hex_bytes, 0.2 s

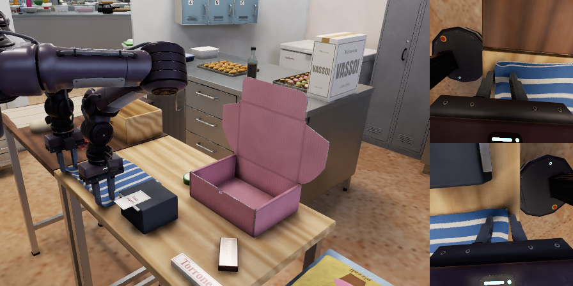R -300 580 878, 0 100 0, -74 0 -68, 30. L -471 581 1063, 0 100 0, 74 0 68, 30. Base. Camera 603, 1 41 91, 100 -3 0

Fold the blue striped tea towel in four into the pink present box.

8027FF7A6800800800B967F88027AB800800800B92800800800
